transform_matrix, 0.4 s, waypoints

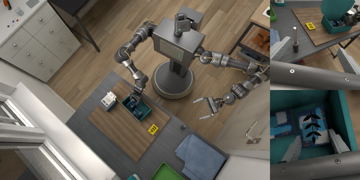R 620 -59 43, 49 -9 -87, -18 -98 0, 62. L 442 410 237, 70 -58 -42, -64 -77 0, 110. Base. Camera 792 333 1478, -17 -29 -94, -58 80 -14
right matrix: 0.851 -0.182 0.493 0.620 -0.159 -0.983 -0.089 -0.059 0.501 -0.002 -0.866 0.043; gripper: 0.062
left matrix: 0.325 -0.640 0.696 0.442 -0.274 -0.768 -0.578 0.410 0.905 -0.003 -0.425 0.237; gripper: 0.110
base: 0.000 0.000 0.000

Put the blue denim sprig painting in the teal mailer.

right matrix: 0.851 -0.182 0.493 0.620 -0.159 -0.983 -0.089 -0.059 0.501 -0.003 -0.866 0.035; gripper: 0.077
left matrix: 0.325 -0.640 0.696 0.442 -0.273 -0.768 -0.579 0.411 0.905 -0.003 -0.424 0.237
